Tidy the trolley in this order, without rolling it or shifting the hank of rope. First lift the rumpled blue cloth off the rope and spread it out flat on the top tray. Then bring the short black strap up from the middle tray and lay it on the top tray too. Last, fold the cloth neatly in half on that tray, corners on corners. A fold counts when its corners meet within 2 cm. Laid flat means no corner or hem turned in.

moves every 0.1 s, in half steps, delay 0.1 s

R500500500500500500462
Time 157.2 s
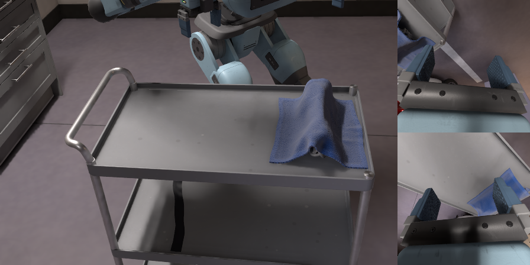C536 R492644574500600500582500558094e415639622 L608646612500600500582500557094e674624683

R510508493500506500500
R527520479500514500500
R546530466500522500500
R558540455500528500500
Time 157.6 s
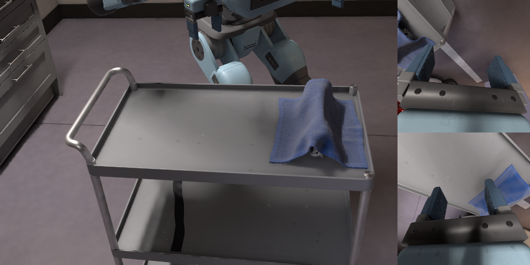C536 R497647571500600500586500552057e415633622 L608646612500600500582500557094e674624683

R567546449500532500500e551374473
R569548447500534500500e566400461
R569548447498534498500
R569548447498534498500
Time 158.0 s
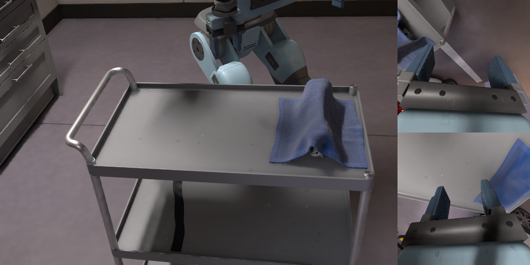C536 R511657560499600500596501529056e426606616 L608646612500600500582500557094e674624683

R569548447500534500500
R571548447500534500500
R571552447498534498500
R567554449498536498500
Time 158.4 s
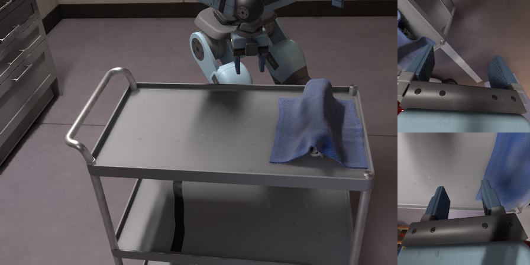C536 R527668549499600501600501504056e446594606 L608646612500600500582500557094e674624683

R562558453498534498500
R560566457498528498500
R548576466500518500500
R533584480500508500500
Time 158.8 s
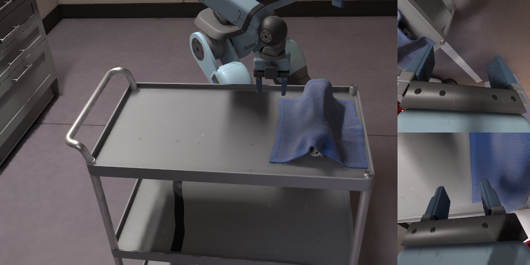C536 R541682540500600500598500481056e466594596 L608646612500600500582500557094e674624683

R521578489
R512562495
R506540500
hold
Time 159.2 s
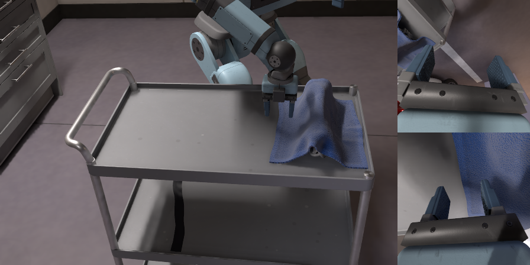C536 R545697538500600501598500479056e476600590 L608646612500600500582500557094e674624683

R500502500
hold
hold
R502516500
R502540500
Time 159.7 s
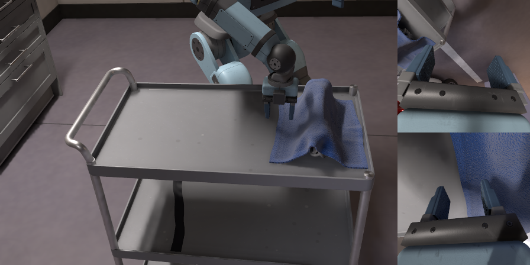C536 R545698538500600500598500479056e476601590 L608646612500600500582500557094e674624683

R500550500
R500546500
R500530502
R500512502
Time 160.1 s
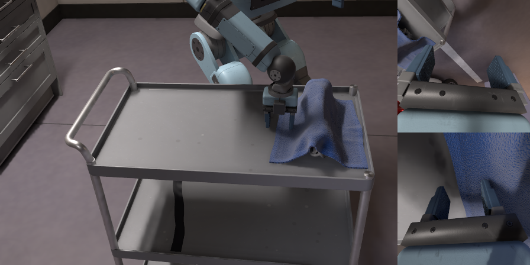C536 R546708538500600500598500479056e479605588 L608646612500600500582500557094e674624683

hold
hold
hold
R500504500500500500460
R500502500500500502460
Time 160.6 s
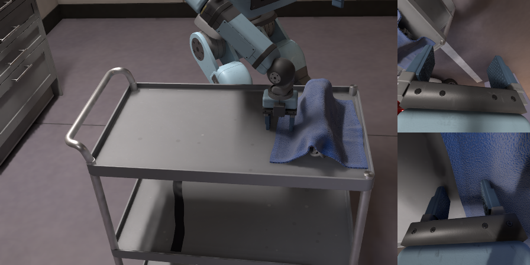C536 R546709538501600500598499479056e479606588 L608646612500600500582500557094e674624683

R498502500500500502460
R498502500500500500460
R498502500502500500490
R500502500502500502492
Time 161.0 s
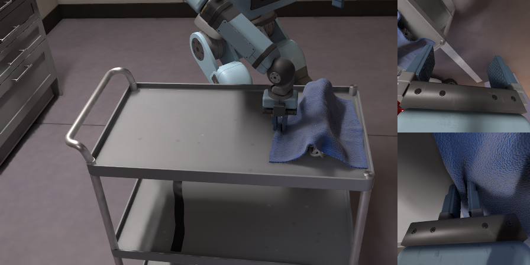C536 R546709538501600500598499479014e479606588 L608646612500600500582500557094e674624683

R500502500500500502493
R500502502500500500492
R496500502500500500493
R480486505500500500495e474496507
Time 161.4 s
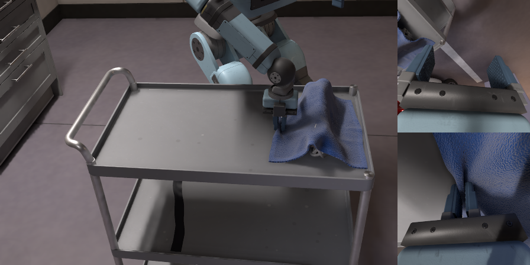C536 R546709538500600500598500479010e479606588 L608646612500600500582500557094e674624683

R461472510500500500495
R437470517500498500495
R417476524500496500500
R407484525500494500500
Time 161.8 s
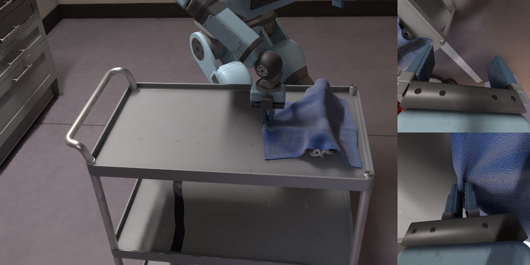C536 R535703541500600500598500480009e470603591 L608646612500600500582500557094e674624683

R405490523
R407496521502498500500
R405498521502498500500
R405502519
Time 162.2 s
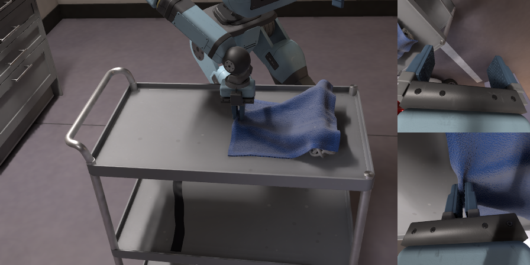C536 R514701545501600500598499482009e449604599 L608646612500600500582500557094e674624683

R405506519e411546554
R405510519500500502500e411562558
R409514519
R431514513
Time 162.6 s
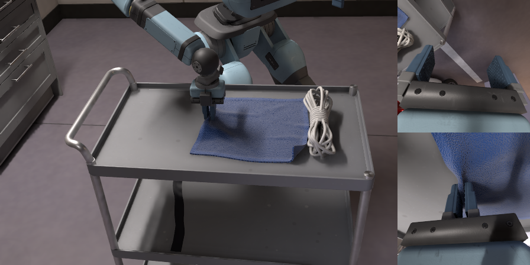C536 R492703549501600500599499483009e428615611 L608646612500600500582500557094e674624683

R456512508e454576540
R470510506e477534523
R468512506e495464512
R464506506e506438504
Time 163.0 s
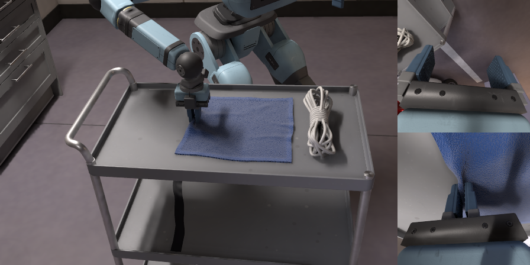C536 R482706551500600500599500483009e417629620 L608646612500600500582500557094e674624683

R464506508
R468508506
R482506503
hold
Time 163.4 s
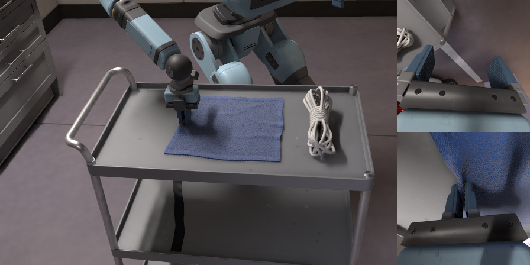C536 R475707552500600500598500483009e418617621 L608646612500600500582500557094e674624683

hold
hold
R500500500500500500540
R500500500500500500540
R500500500500500500540
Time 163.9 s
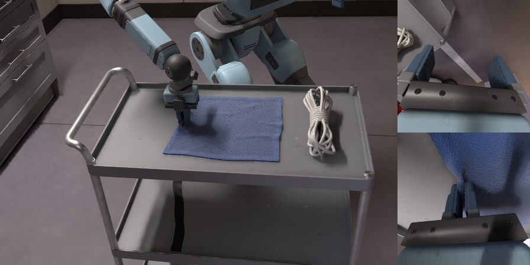C536 R475707552500600500598500483010e418617621 L608646612500600500582500557094e674624683

R500500500500500500540
R500500498500500500520
hold
R500500500
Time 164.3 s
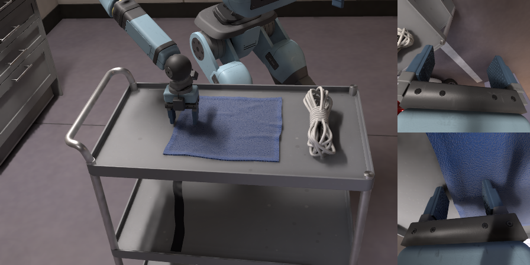C536 R475707552500600500598500483060e418617621 L608646612500600500582500557094e674624683

hold
R500492500
R500476502
R500460504
R500446504
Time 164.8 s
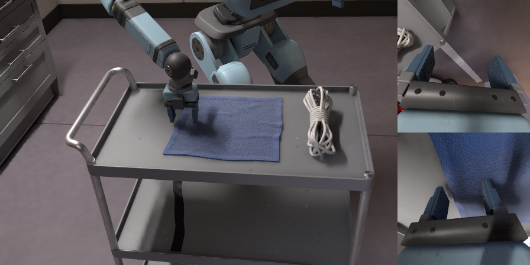C536 R475705552500600500598500483060e418615622 L608646612500600500582500557094e674624683

R500450504
R498474502
hold
hold
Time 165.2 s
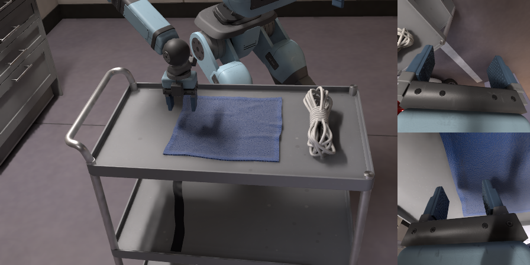C536 R474696553500600500598500483060e418607624 L608646612500600500582500557094e674624683

hold
R502500500
R508500500500498500500
R518502501502496498500
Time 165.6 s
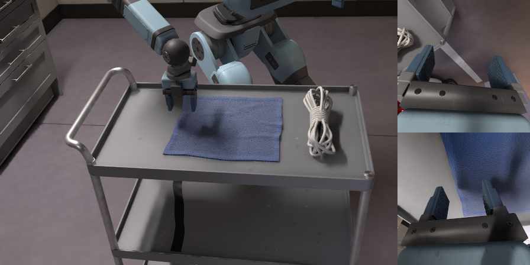C536 R475696553500600500598500483060e418607624 L608646612500600500582500557094e674624683

R528504503502494498500
R540506506502490498500
R548506506504488496500e497550486
R548504506504488496500e493566488
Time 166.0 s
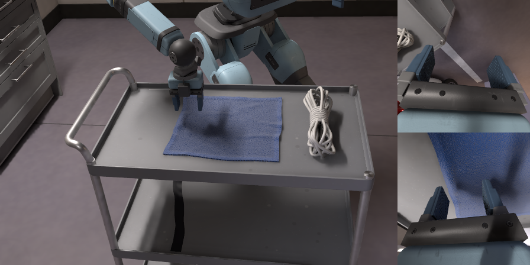C536 R481697554501600501599499488060e419612622 L608646612500600500582500557094e674624683

R544500508502490494500e490572494
R538496510500492494500e492574496
R527492511500494496500e490582501
R513488511500498496500
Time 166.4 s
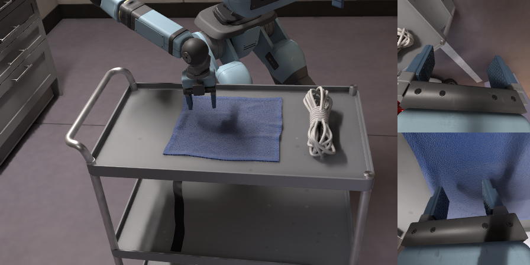C536 R490696556504600504600496496060e417627620 L608646612500600500582500557094e674624683

R498486508498502496500e485580519
R484482507496504498500e485570527
R469484510498506500500e484564531
R462482508498510500500e484560535
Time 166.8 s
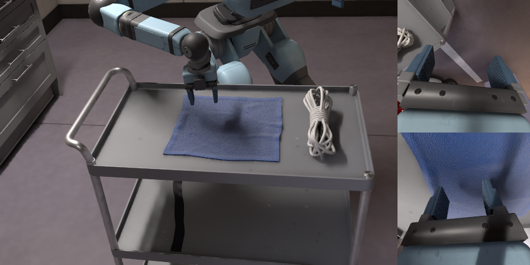C536 R490693558507600503600494495060e413645625 L608646612500600500582500557094e674623683

R454484508498512502500e484548537
R453486510498512502500e486538535
R459488510498510502500e488530531
R468492506498508502500e493520522
